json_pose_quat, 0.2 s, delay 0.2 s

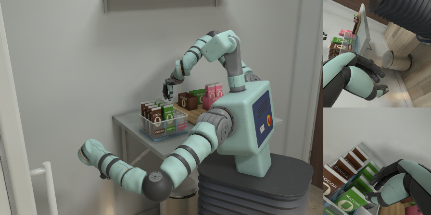R 444 -92 204, 7 -3 -100, 85 -51 8, 13, tips 13 26 105, 20 53 105, 5 52 105. L 433 376 21, 32 -16 -93, 23 97 -8, 13, tips 12 -27 104, 21 -53 105, 5 -52 105. Base. Camera -340 1252 701, 49 -80 -33, -86 -51 -2
{"right": {"position": [0.444, -0.092, 0.204], "rotation": [0.032, 0.869, 0.492, 0.024], "gripper": 0.013, "thumb": [0.013, 0.026, 0.105], "index": [0.020, 0.053, 0.105], "middle": [0.005, 0.052, 0.105]}, "left": {"position": [0.433, 0.376, 0.021], "rotation": [0.173, 0.109, 0.977, -0.061], "gripper": 0.013, "thumb": [0.012, -0.027, 0.104], "index": [0.021, -0.053, 0.105], "middle": [0.005, -0.052, 0.105]}, "base": [0.000, 0.000, 0.000]}

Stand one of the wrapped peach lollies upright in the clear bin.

{"right": {"position": [0.443, -0.092, 0.204], "gripper": 0.014, "middle": [0.005, 0.053, 0.105]}, "left": {"position": [0.434, 0.376, 0.020], "gripper": 0.014, "middle": [0.005, -0.053, 0.105]}, "base": [-0.005, 0.001, -0.043]}
